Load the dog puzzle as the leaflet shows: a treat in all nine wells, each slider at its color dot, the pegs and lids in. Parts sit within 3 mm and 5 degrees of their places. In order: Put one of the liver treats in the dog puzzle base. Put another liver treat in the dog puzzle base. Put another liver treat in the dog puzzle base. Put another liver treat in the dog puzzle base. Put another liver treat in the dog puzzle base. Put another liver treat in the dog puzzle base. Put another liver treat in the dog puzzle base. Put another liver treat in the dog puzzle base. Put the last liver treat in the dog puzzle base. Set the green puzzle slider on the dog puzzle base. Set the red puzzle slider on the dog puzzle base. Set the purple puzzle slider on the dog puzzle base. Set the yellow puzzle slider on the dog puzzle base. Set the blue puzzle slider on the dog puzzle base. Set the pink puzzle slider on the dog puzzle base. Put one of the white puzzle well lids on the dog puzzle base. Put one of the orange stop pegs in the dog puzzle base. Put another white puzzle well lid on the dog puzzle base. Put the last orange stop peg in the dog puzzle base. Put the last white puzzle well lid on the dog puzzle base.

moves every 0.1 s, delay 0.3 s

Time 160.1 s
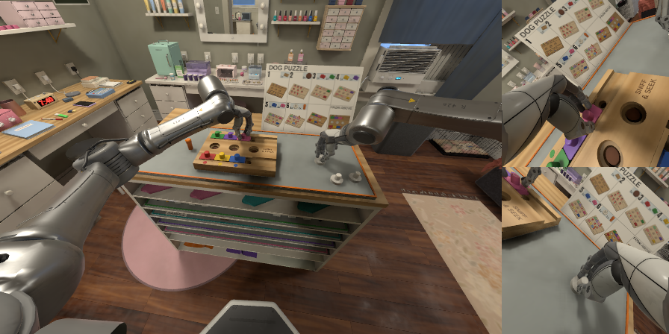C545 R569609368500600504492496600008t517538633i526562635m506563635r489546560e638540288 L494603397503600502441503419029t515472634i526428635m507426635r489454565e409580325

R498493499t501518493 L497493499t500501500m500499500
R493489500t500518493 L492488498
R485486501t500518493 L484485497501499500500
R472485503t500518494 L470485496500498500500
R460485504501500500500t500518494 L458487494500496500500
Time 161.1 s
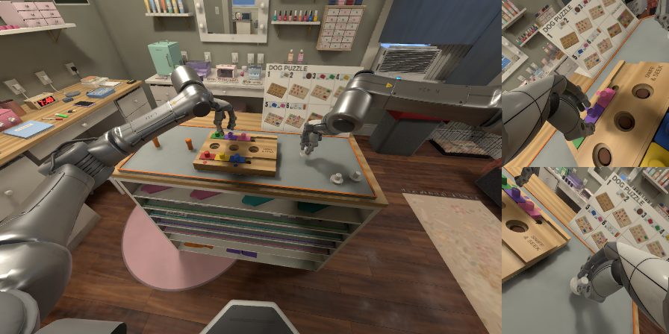C545 R551601371499600504492496600008t516538634i526562635m506562635r489546560e630538298 L474595395502600504446504416033t515474634i525425635m507425635r489457571e396576320

R446490507501500501500t500518494 L447501492500494501500
R447492506t500518494 L455503494500495500500e475495477
R451494505t500518494 L465506495
R459497505t500518493 L479508496500499501500
R469501504t500518493 L490510497500499501500
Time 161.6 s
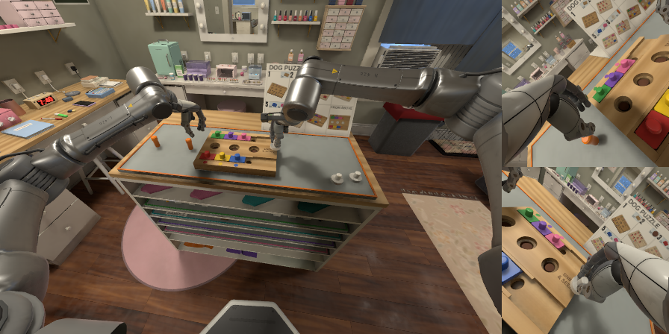C545 R522596375499600504492496600008t517538633i526562635m506562635r489546560e608535315 L445595391502600504455504411033t515474634i525425635m507425635r489457571e378575306

R482505502t500518493 L497507499
R492508500t500518493 L501504499
R498507499t500518494 L502501499
R500504499t500518494
R501501498t500518494
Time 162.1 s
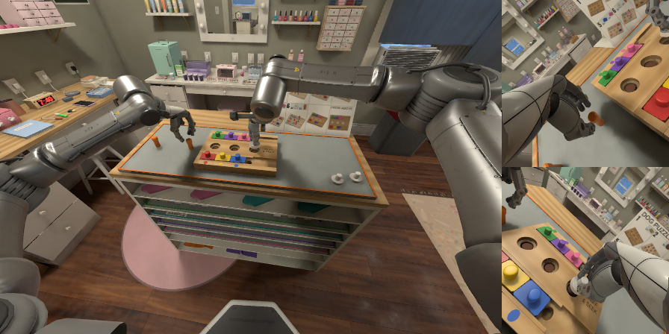C545 R505597378499600505492495600008t517538633i526562635m506562635r489546560e591536323 L437600390502600504457504410033t515474634i525425635m507425635r489457571e372575300

R501500498t500518493
Rt499518493
Rt499518493
Rt499518493i497489496
Rt499518494
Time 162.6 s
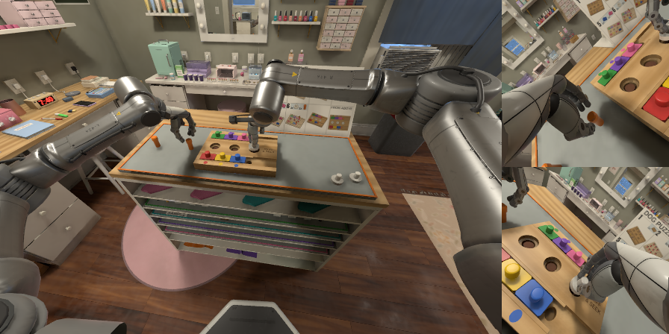C545 R505599378499600505492495600008t517538634i526562635m506562635r489546560e590537324 L437600390501600504457504410033t515474634i525425635m507425635r489457571e372576300

R502499499t499518494 L502499498
R503499499t499518494 L503499498
Rt499518493
Rt499518493
Rt499518493 L501498499
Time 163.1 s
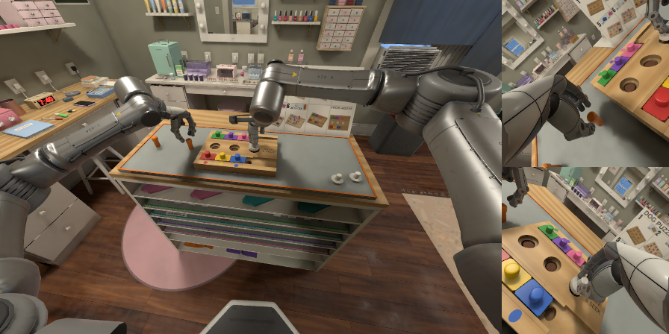C545 R505599378499600505492495600008t516538634i526562635m506562635r489546560e591537324 L437600390501600504457504410033t515474634i525425635m507425635r489457571e372576300

Rt499518493
Rt499518493 L501500499
R502500499500500501500t499518493 L501502500
R502502499t499518494 L501505500499500500500t500498500i500502500m500503500
R501504499500500501500t499518494 L501508500t501494500i500505500m500507500
R501506499t499518494 L501509499t501491500i500508500m500510500
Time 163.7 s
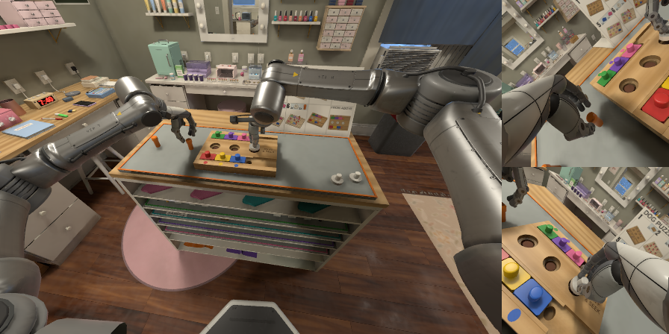C545 R505599378499600505492495600008t517538633i526562635m506562635r489546560e591537323 L438600390501600504457504410033t515474634i525425635m507425635r489457571e372576300

R501508498t499518493 L501507499t502490501i500510501m500505500
R501508498t499510497i499494498m500495498 L501503498t500497500i500504500m500505499
R501506499t500501500i500499500m500499500 Li500500499m500502499
R501503499t500499500i500501500m500501500 L501500499t501490496i499503498m499506498r500500498
Lt502481493i499507497m499508496r500500497
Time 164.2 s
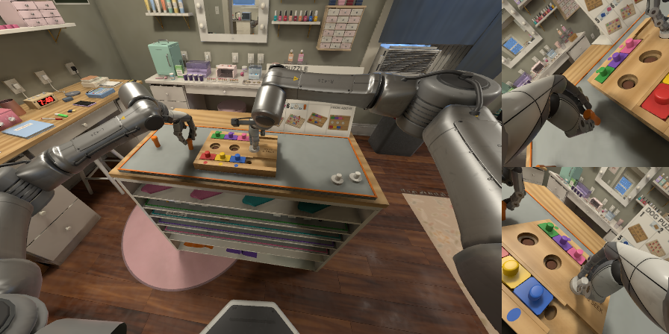C545 R505602378498600505492495600008t516538634i526562635m506562635r489546560e592539324 L438604391501600503457503410019t516467634i526432636m507433636r489457571e372578300

Rt500500499i500501500m500501500 Lt501486495i499506498m499507497r500500497
Rt500499500i500501500m500501500 Lt501487496i499508498m500507497r500500497
Rt499496500i500504500m500505500 L501498499t501488497m500507498r500500497
Rt498491500i500510499m500510499r500498505 Lt500488497r500500497
Rt499492500i499510500m500510500 Lt501487496r500499497
